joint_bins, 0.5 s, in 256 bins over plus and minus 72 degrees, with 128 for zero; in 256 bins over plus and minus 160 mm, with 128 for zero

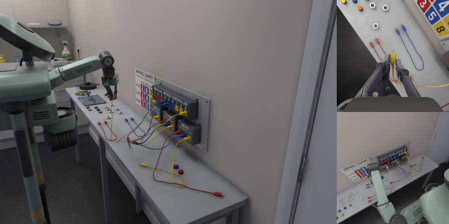R joints -106 110 67 101 82 98 120, 548 412 220, 16 28 -95, 87 -50 0, 14. Torso joints 598. Base. Camera 212 -1123 678, 39 86 -34, 91 -41 1

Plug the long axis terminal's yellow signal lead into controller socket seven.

127 127 96 151 119 130 137 0 128 128 128 128
